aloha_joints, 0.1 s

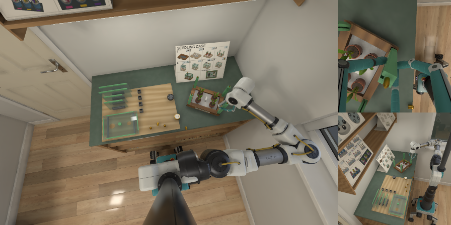R joints 100 98 -93 137 91 -94 -109, 355 -453 155, 3 -3 -100, -85 52 -4, 10, tips 0 -23 198, 4 4 196, -5 5 196. Torso joints 371. Base. Camera 52 -21 1030, 36 -5 -93, -17 -99 -1
[1.751, 1.704, -1.624, 2.390, 1.585, -1.649, -1.911, 0.06, 0.000, -0.023, 0.198, 0.004, 0.004, 0.196, -0.005, 0.005, 0.196, 0.371, 0.000, 0.000, 0.000]

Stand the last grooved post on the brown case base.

[1.746, 1.702, -1.628, 2.388, 1.578, -1.642, -1.912, 0.00, 0.000, -0.006, 0.193, -0.009, -0.006, 0.189, 0.008, -0.005, 0.189, 0.371, 0.000, 0.000, 0.000]
